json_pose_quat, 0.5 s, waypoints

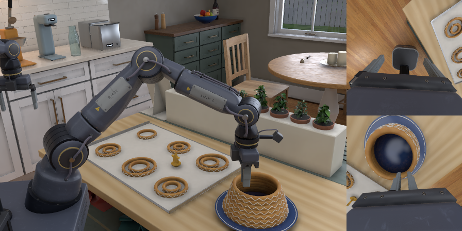R 24 -724 139, 0 0 -100, -100 5 0, 17. L 443 49 275, 0 0 -100, 0 -100 0, 110. Base. Camera -877 -462 728, 93 -5 -37, -8 -100 -4
{"right": {"position": [0.024, -0.724, 0.139], "rotation": [0.001, 0.689, -0.725, 0.001], "gripper": 0.017}, "left": {"position": [0.443, 0.049, 0.275], "rotation": [0.001, -1.000, 0.000, 0.001], "gripper": 0.110}, "base": [0.000, 0.000, 0.000]}

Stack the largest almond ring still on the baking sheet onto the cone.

{"right": {"position": [0.161, -0.576, 0.122], "rotation": [0.001, 0.740, -0.672, 0.001]}}
